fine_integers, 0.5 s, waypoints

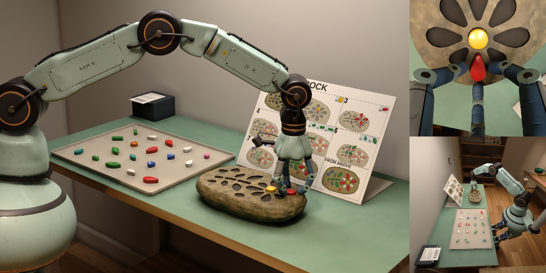R 411 -485 76, 0 0 -100, 99 -13 0, 34, tips 0 -25 147, 22 13 147, -21 13 147. Base. Camera -817 -1281 753, 70 62 -35, 66 -75 0
41076,-48473,7590,23655,20655,-39,3404,0,-2495,14690,2175,1259,14683,-2144,1281,14676,0,0,0

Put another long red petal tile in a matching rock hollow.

41643,-43558,9831,24382,19830,-33,3425,0,-2474,14699,2209,1256,14697,-2195,1339,14687,-3,-17,0
